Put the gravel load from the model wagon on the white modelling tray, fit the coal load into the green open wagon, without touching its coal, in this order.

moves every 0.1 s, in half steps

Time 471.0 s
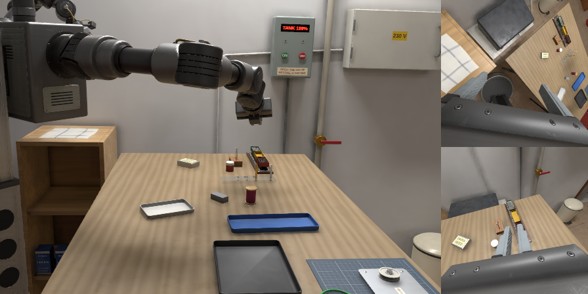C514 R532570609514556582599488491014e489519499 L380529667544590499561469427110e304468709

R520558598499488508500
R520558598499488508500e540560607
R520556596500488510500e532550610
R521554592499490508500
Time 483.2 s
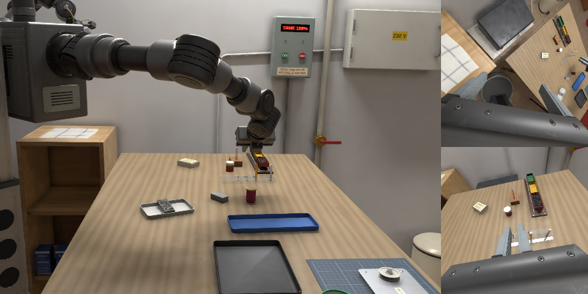C514 R523587584486558580599501517014e486516494 L380529667544590499561469427110e304468709

R572524583500512498500
R564526571500510500500
R554524558500508500500
R537518539
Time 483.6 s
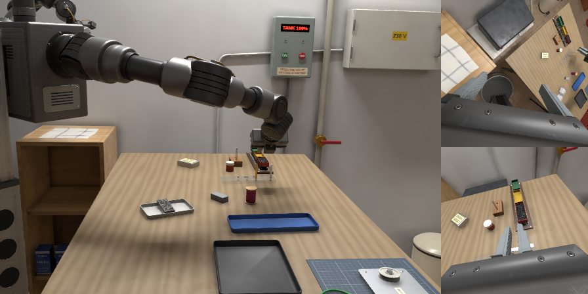C514 R538592601492557582600501509014e493529508 L380529667544590499561469427110e304468709

R522510525500504498500e511510529
R512504510
R505502505
hold
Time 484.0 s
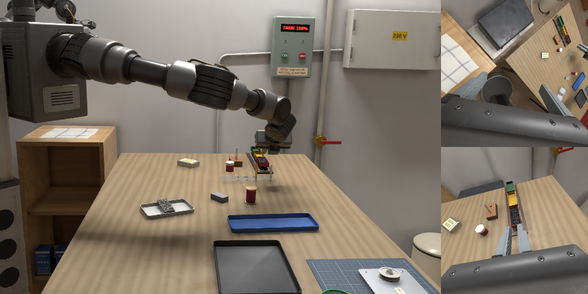C514 R541593605494557582600500508014e494530512 L380529667544590499561469427110e304468709

hold
hold
hold
hold
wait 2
